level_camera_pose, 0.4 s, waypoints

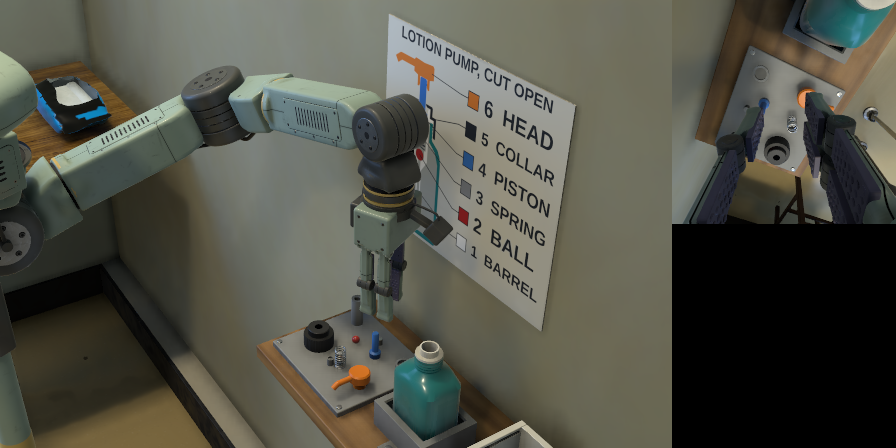R 67 719 979, 1 100 0, -55 1 -84, 34. Camera 871, 0 53 85, 100 0 0
R517680495501600500445501416034

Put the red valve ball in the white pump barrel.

R508697514500600500462500408034
